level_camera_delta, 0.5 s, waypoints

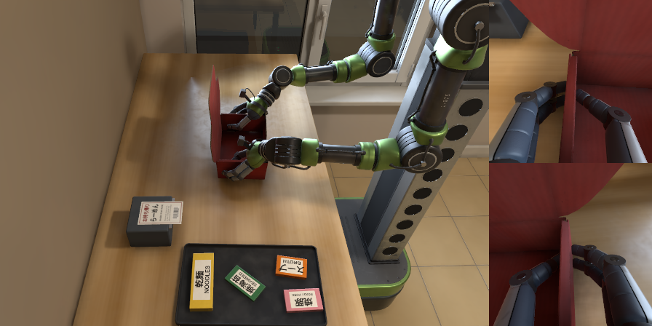R -21 893 1062, -76 65 -1, -2 -1 100, 3, tips 0 -13 143, 12 8 144, -12 8 144. L -21 897 834, -74 67 -4, 0 7 100, 5, tips 0 13 144, 12 -10 146, -12 -9 145. Base. Camera 928, 2 72 70, 100 -3 0

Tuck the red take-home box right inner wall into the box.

R498501499507504496497t500521490i500484493m500486493 L501508501500500505495t500494498i500505498m500506498 B500500500
